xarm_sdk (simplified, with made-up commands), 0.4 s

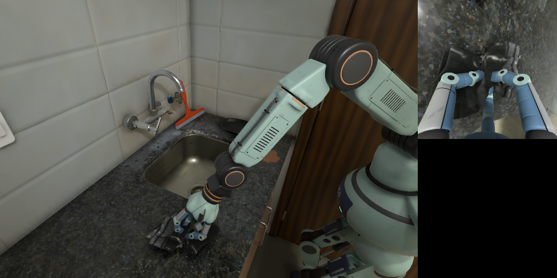R 554 346 863, 42 30 -86, 85 -45 26, 11, tips 0 -15 143, 9 7 141, -11 10 143. Camera 370 712 1480, 25 -78 -57, -95 -32 2
arm.set_servo_cartesian([553.7, 345.6, 862.9, 163.3, -26.3, 69.6])
arm.set_gripper_position(68)
arm.move_thumb(0.0, -14.7, 143.0)
arm.move_index(9.3, 6.6, 140.9)
arm.move_middle(-11.3, 9.8, 142.8)

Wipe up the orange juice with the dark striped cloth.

arm.set_servo_cartesian([549.6, 338.9, 877.0, 163.3, -26.3, 69.6])
arm.set_gripper_position(80)
arm.move_thumb(0.0, 7.5, 129.7)
arm.move_index(-15.6, -8.6, 120.8)
arm.move_middle(16.6, -9.4, 119.5)
